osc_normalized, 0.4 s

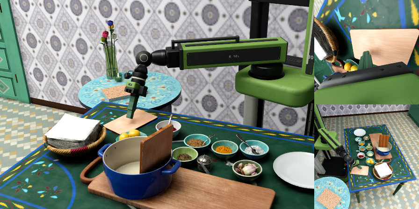R 583 -357 44, 52 9 -85, -84 -16 -53, 0. Camera 1572 763 800, -65 -63 -43, -67 74 -5

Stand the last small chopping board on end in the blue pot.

[0.001, 0.001, -0.037, 0.003, -0.014, 0.001, 1.00]
